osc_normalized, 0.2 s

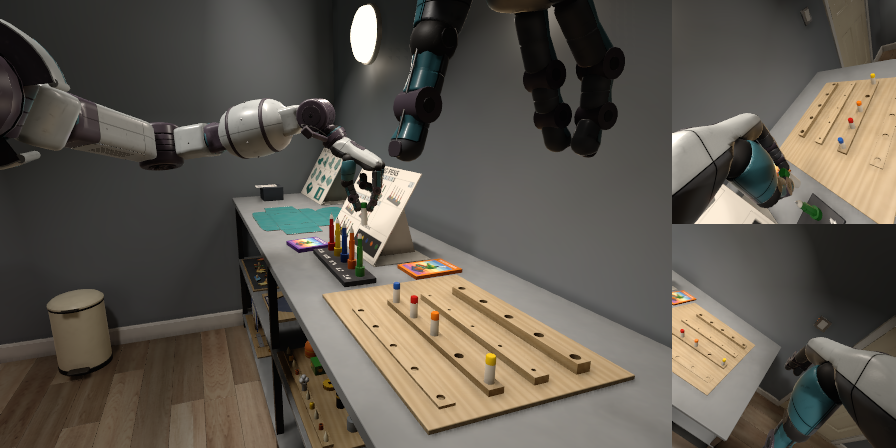R 546 -408 406, 0 0 -100, 100 0 0, 119, tips 21 -14 152, 30 130 154, 6 130 155. L 773 287 214, 4 -1 -100, -83 56 -4, 2, tips 21 -41 153, 24 -71 155, 9 -56 78. Base. Camera 323 -657 415, 36 90 -23, 93 -37 -2

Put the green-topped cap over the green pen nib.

[0.000, 0.000, 0.000, 0.000, 0.000, 0.000, -1.00, 0.000, 0.000, 0.000, 0.000, 0.000, 0.000, 0.000, 0.000, 0.000, 0.006, 0.098, -0.027, 0.000, 0.000, 0.000, 1.00, 0.000, 0.000, 0.000, 0.000, 0.000, 0.000, 0.000, 0.000, 0.000, 0.000, 0.000, 0.000]
